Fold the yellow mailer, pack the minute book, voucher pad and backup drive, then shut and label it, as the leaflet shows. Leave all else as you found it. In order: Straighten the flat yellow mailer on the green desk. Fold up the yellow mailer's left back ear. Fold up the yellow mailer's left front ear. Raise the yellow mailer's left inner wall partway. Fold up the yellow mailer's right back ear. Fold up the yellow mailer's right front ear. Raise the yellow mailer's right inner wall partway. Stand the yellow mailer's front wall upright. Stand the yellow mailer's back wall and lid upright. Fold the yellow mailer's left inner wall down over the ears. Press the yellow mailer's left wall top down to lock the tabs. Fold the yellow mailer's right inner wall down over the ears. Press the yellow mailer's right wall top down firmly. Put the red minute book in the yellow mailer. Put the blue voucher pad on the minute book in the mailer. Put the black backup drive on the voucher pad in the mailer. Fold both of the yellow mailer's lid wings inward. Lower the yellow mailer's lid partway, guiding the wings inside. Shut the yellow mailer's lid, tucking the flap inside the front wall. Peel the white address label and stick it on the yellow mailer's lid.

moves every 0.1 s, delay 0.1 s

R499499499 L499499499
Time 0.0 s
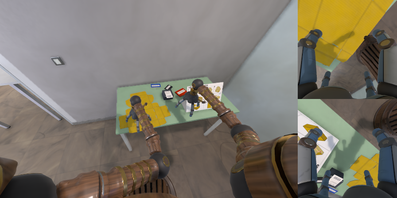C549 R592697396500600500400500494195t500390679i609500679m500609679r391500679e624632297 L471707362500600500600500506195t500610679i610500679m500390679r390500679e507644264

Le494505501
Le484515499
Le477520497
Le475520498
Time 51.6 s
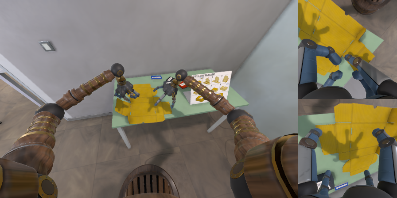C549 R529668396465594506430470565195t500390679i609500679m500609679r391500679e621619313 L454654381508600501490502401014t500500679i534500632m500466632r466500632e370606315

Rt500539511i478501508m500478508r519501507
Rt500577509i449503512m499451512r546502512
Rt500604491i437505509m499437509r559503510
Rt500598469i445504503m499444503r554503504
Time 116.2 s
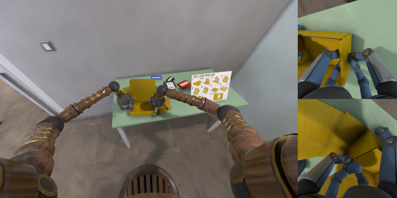C549 R513691396489595528401486509000t500504670i615499675m497520675r526500613e610620321 L451691388527596501436519426012t500514673i516497674m503483673r488504672e367620304

Ri499501501 L503501499499499515500t502486491m491523484
Ri497501503 L503502499499499516500t502486490i473514479r521485484
Ri494501504 L503503499499500516500t502486490m491521485
L503504499499500515500t502485490i474514481
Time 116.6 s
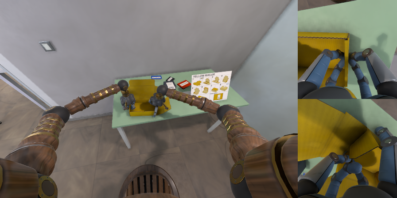C549 R513691396489595528401486509000t500504670i615500676m497520675r526500613e610619322 L452692388502600500434502425011t500515673i515499673m502485672r488504673e374612314

Ri493501504 L502506499500500513500t502485490m491520487
Ri493501503 L501506499500500510500t502485490i474515481m490519487e519492516
L500506499500500507500t502485489i474517480
Lt502484489r521484484
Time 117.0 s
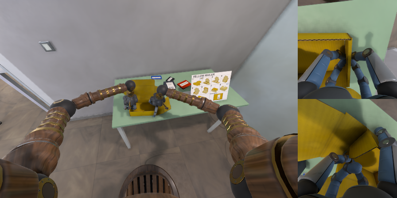C549 R512691396489596527401486509000t500504670i615501677m497520675r526500613e609619322 L452692388486599500434491425011t500516674i515498673m503485671r488504673e381608323

Lt502484489i474518480m488518488
Lt502484489i474519480
L499506498499499502500t502484489m487518488r521483484
Lt502484489i474520480
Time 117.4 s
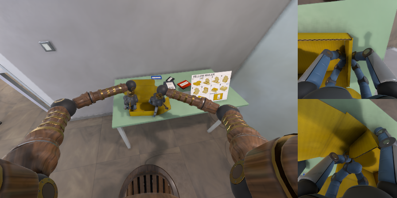C549 R512691396489596527401486509000t500504670i614501677m497520675r526500613e609619322 L452692389486599500434490425011t500516674i515498673m503485671r488504673e382607323

Lt502483489i475521480m486517489
L500506498500500502500t502483489
L500508498500500503500t502483488
L500509498499500505500t502483488m485517489r521482483
L500512498499500506500t500484489i474502481m497521485r524496481
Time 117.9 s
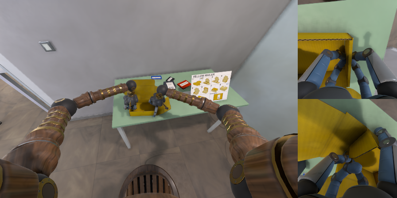C549 R513691396489596527401486509000t500504670i614501677m497520675r526500613e609619322 L452692389485599500434490425011t500516674i515498673m503485671r488504673e383607324

L500513498499499506500
L500514497499499505500
hold
L500513497500500502500i475504483m495520487r522495483
